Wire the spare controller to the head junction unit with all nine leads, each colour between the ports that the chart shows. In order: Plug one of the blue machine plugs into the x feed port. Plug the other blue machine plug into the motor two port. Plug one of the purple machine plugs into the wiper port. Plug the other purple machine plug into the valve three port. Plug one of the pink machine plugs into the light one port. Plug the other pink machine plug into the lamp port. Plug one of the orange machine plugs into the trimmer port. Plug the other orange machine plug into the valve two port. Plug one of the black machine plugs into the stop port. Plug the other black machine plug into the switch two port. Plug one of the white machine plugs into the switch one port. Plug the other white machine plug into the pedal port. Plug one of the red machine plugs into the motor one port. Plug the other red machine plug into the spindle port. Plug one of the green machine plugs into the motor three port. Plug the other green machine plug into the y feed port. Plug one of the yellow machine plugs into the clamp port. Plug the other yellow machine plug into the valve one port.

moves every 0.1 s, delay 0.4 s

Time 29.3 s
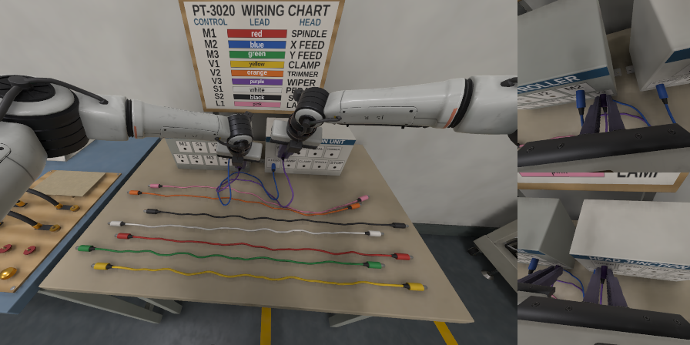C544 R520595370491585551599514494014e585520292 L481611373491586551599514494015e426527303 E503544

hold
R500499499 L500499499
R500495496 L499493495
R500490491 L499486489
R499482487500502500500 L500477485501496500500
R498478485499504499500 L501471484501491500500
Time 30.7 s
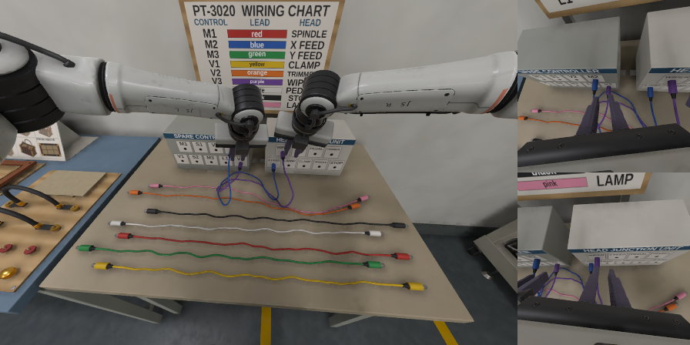C544 R526586361501586551597512478022e589512288 L479591362480585548597512519023e426515301 E503544

R529511490498512498500e507499496 L461510497501482499500
R529510490499512498500 L462511498501482499500
R530510489499513498500 L462511498501482499500
R530511489498513499500 L462511498501482499500
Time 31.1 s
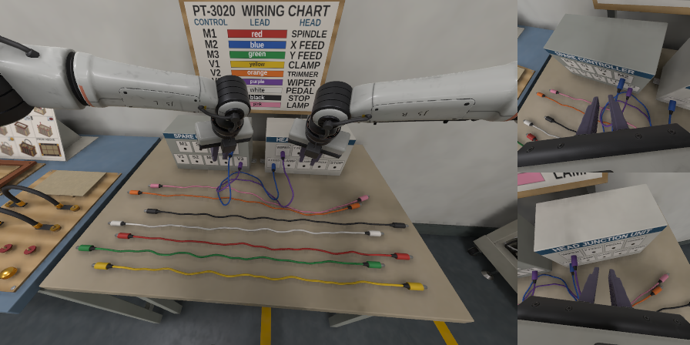C544 R539590356512587548591510459026e594513286 L465589358469585543589509545023e419514298 E503544

R529510490498513499500 L463511497501483499500
R528510490499513498500 L463511497501483499500
R529511489499513498500 L462510498501482499500e489504496
R529511489499513499500 L462510498501482499500
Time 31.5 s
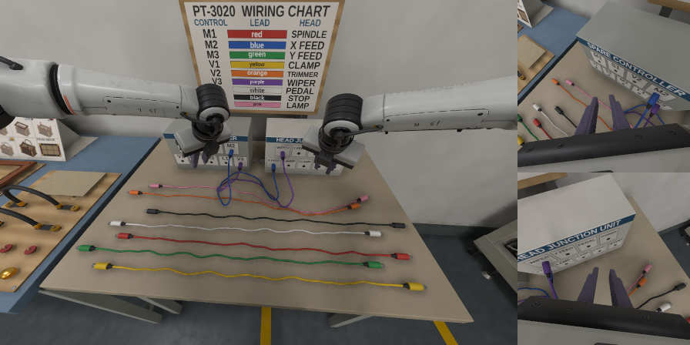C544 R552595351523587544582507443026e597513284 L448593357460585535573507568027e412516297 E503544

R529511490499513499500 L463511498501482499500
R529512491499513498500 L462512497501482499500
R529513492499513498500e504503498 L463513498501483499500
R527514492499512499500 L464514499501483499500
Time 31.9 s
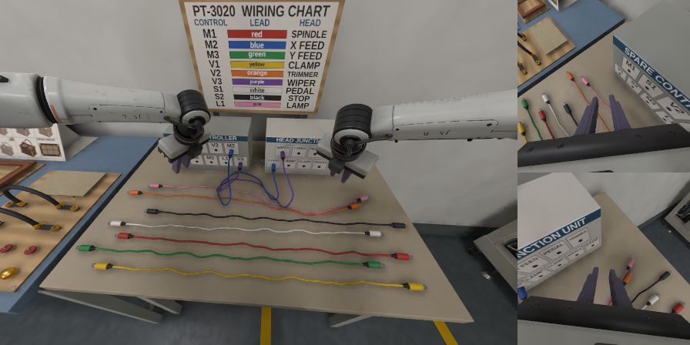C544 R565600347532587536569505428026e602515282 L431598356454585524553504585027e406519295 E503544

R524514494499511499500 L470516499501484499500
R520515496499510499500 L477518500501487499500
R514513498499508499500 L487516501501490500500
R508510500499505499500 L496513501501493500500
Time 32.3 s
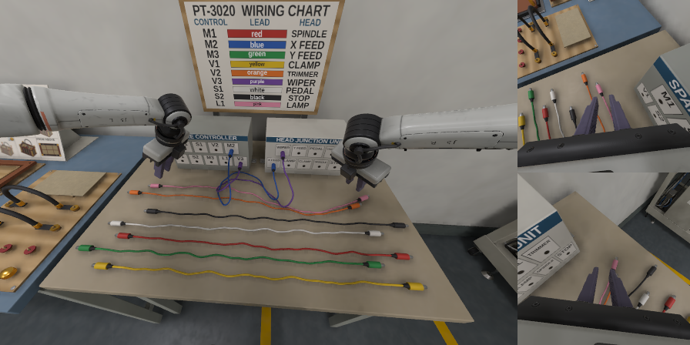C544 R578605343540587528553502416026e605517280 L415603355451586512528502596027e400522293 E503544

R504507500500503499500 L502509501501496500500
R502504500 L502505501501498500500
L501502501500499500500
hold
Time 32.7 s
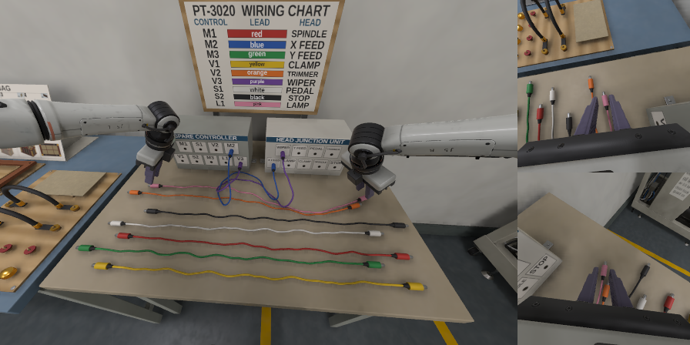C544 R586611341545587520540500408026e606521281 L404610355450587503507501600027e399527293 E503544

hold
hold
hold
hold
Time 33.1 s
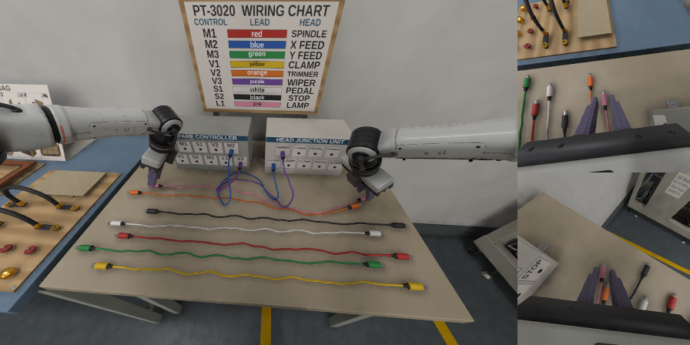C544 R588613341546587519538500407026e605522281 L405613355450587501503500600027e401529295 E503544

R500500501
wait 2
R502506501 L499506499500499500500
R503512502 L497512499
R504514502 L496515500500499500500
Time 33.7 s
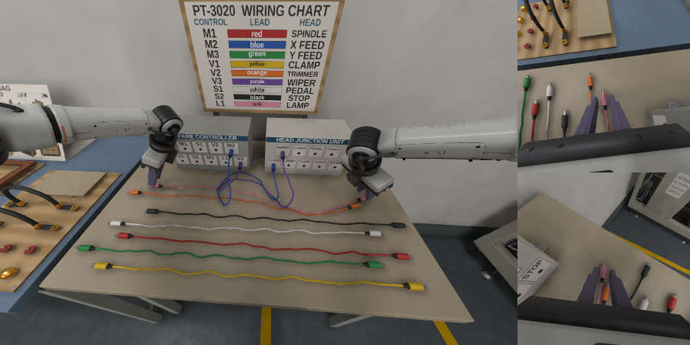C544 R587613341546587519538500407026e605522281 L405613355450587501503500600027e401529295 E503544

R503513501500500500474 L497513501501499500474
R502510501e501509501 L498509500
R501505501e502507500 L499504500
hold
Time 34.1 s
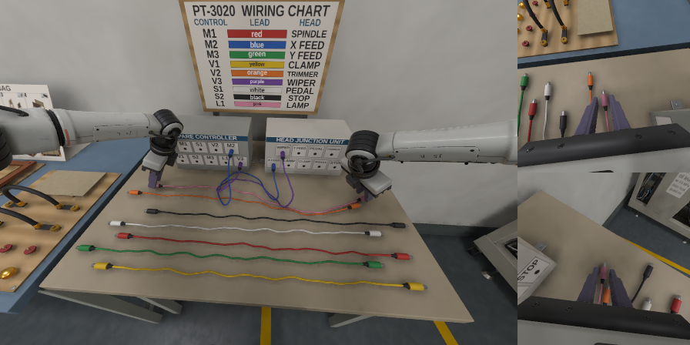C544 R588616342546587519538500407026e605523282 L404616355450587501502501600027e401531295 E503544

hold
L500501500
hold
hold
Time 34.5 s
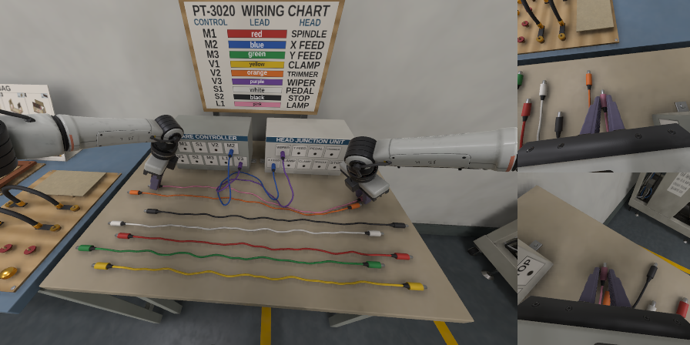C544 R589620342546587519538500407015e605527282 L403620355450587501501500600014e401533295 E503544

hold
R499493500 L498493500500502500500
R498486501500499500500 L498485499500504500500
R493482502500495501500 L503480499500508499500
R488482503500491501500 L510481500500513499500
R483483505501489501500 L517483502501516499500
R478485506501488501500 L522486503501517499500
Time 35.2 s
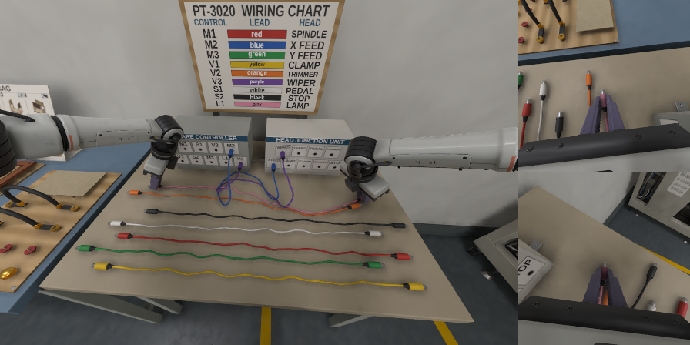C544 R589619342546587519538500407014e605526282 L403619355450587501502500600014e400532295 E503544

R475488507501487501500 L524489503501517499500
R474491508500487502500 L526491504501518498500
R474493508501487502500 L527493504501518498500e498493497
R474494508501487502500 L526494504501518498500e500492498
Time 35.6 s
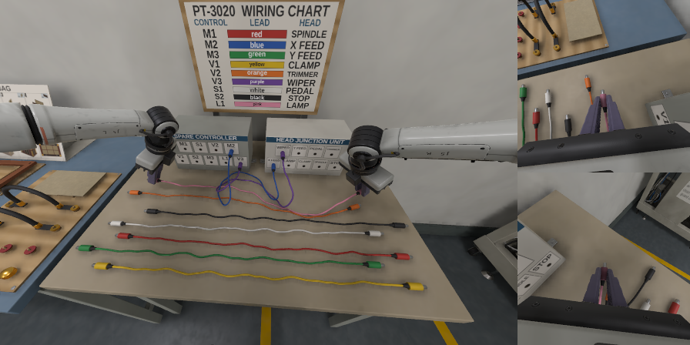C544 R584611344543587525548501412014e607522281 L407611355452587511520499598014e396527291 E503544

R474495508501487501500 L526496504501518499500
R473495508501488501500 L527496504501518498500
R473495508501488502500 L527496504501517498500
R473495508501487502500e494495503 L527495504501517498500
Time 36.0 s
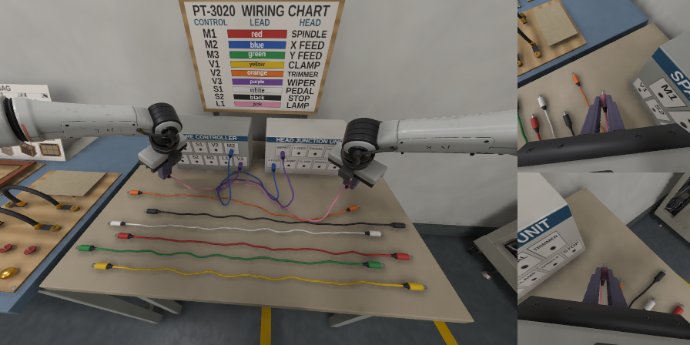C544 R573607347535587533564503424014e605520281 L418606357459588525546496589014e395523290 E503544

R473496508501487502500 L528495504501518499500
R473495508501487502500 L527495504501518499500
R474496508501488501500 L526496504501518498500
R474496508502488501500 L527496504502518498500
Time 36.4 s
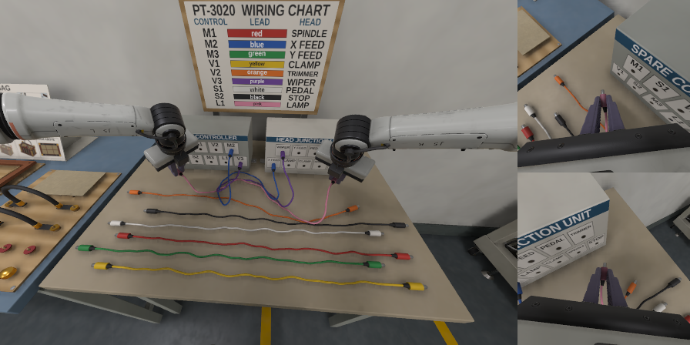C544 R561604350526588540578506437014e602519283 L430604359469588536568494573014e395521289 E503544

R473496508502487502500 L527496504502518498500
R473497508501487502500 L527497504501518499500
R473499509501487502500 L527499505501517498500
R473501510501487501500 L527501505501517498500
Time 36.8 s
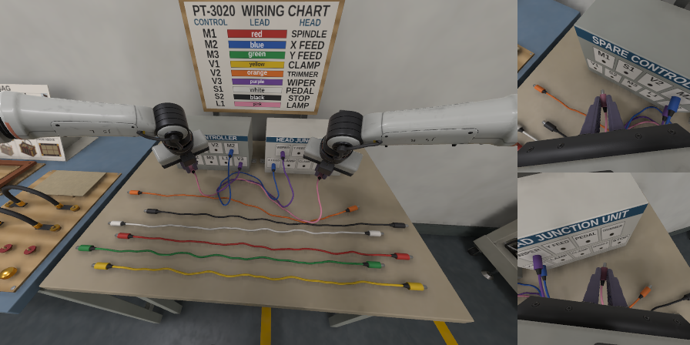C544 R549602354516587546588508454014e599518285 L441602360482588544585491552014e395521289 E503544

R475505510501488501500 L526504505501518498500
R477509509501488502500 L524507506501518499500
R483512509501489502500 L519511506501516499500
R489515507501491501500 L514513505501512499500e503505503
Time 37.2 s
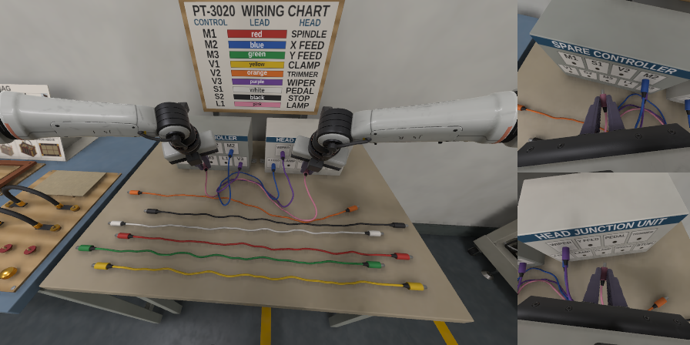C544 R538601357504587549595511472014e596519287 L453601362496587549596489527014e395521290 E503544

R495515505 L508514504501508499500
R498512503 L503513503
R500507502 L501510502
R500504501 L501506501
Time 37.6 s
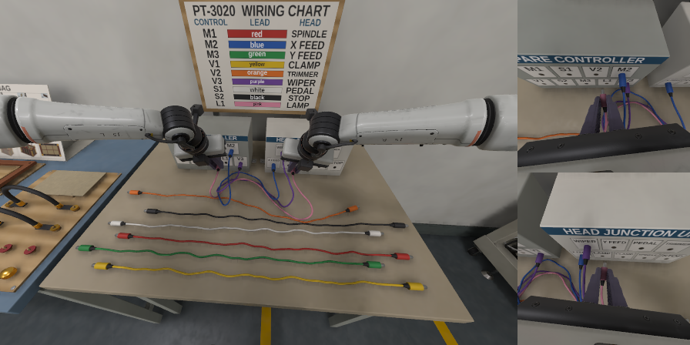C544 R528605361494586550599513489014e592523290 L464604365511586549599487501014e397524291 E503544

hold
R500501500 L500501500
hold
hold
